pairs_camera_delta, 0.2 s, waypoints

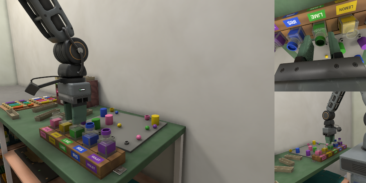R -183 75 464, 0 99 17, -74 -11 66, 35. Base. Camera 250, -1 -98 -18

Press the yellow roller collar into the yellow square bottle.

position x=+2 y=-27 z=+11 rotation rx=+0.1 ry=+0.0 rz=-0.1
